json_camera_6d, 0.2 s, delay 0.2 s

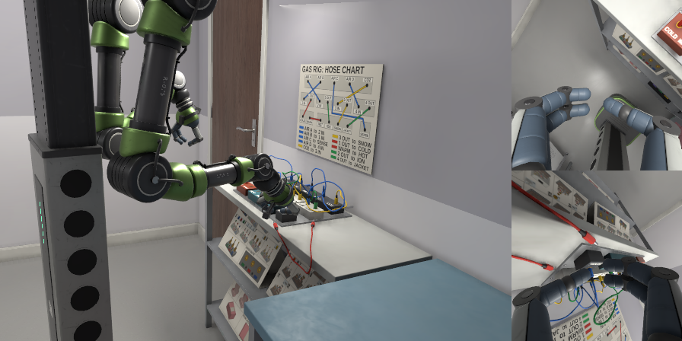R 69 124 1243, 3 48 88, -91 -34 22, 16, tips 0 -17 129, 12 16 130, -12 16 130. L -262 -99 1499, -13 83 55, 87 36 -34, 16, tips 0 17 130, 12 -16 131, -12 -16 130. Base. Camera 1334, 3 -97 -24
{"right": {"position": [0.069, 0.124, 1.243], "rotation": [-0.406, 0.807, -0.428, -0.914, -0.344, 0.216], "gripper": 0.016, "thumb": [0.000, -0.017, 0.129], "index": [0.012, 0.016, 0.130], "middle": [-0.012, 0.016, 0.130]}, "left": {"position": [-0.262, -0.099, 1.499], "rotation": [0.476, -0.431, 0.767, 0.869, 0.363, -0.336], "gripper": 0.016, "thumb": [0.000, 0.017, 0.130], "index": [0.012, -0.016, 0.131], "middle": [-0.012, -0.016, 0.130]}, "base": [0.000, 0.000, 0.000]}

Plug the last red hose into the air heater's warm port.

{"right": {"position": [0.065, 0.151, 1.259], "rotation": [-0.202, 0.784, -0.587, -0.979, -0.172, 0.107], "gripper": 0.016, "thumb": [0.000, -0.017, 0.129], "index": [0.012, 0.016, 0.130], "middle": [-0.012, 0.016, 0.130]}, "left": {"position": [-0.262, -0.098, 1.499], "rotation": [0.476, -0.431, 0.767, 0.869, 0.363, -0.336], "gripper": 0.016, "thumb": [0.000, 0.018, 0.130], "index": [0.012, -0.016, 0.131], "middle": [-0.012, -0.015, 0.131]}, "base": [0.000, 0.000, 0.000]}
